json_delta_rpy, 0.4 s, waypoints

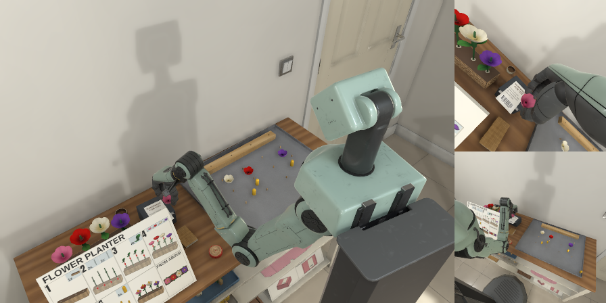R 556 284 191, -1 -1 -100, 91 41 -1, 35, tips 20 28 149, 31 82 150, 8 82 150, -13 48 77. Base. Camera -337 438 1215, 68 -30 -67, -41 -91 -1

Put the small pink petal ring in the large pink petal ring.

{"arm": {"position": {"x": -8.9, "y": 119.5, "z": 26.0}, "rotation": {"roll": 0.4, "pitch": -0.3, "yaw": 10.2}, "grip": 0.29, "thumb": {"thumb_x": 0.1, "thumb_y": 1.4, "thumb_z": -0.1}, "index": {"index_x": -0.1, "index_y": -1.5, "index_z": -0.2}, "middle": {"middle_x": 0.0, "middle_y": -0.4, "middle_z": -0.3}, "ring": {"ring_x": 0.0, "ring_y": -0.2, "ring_z": 0.3}}}
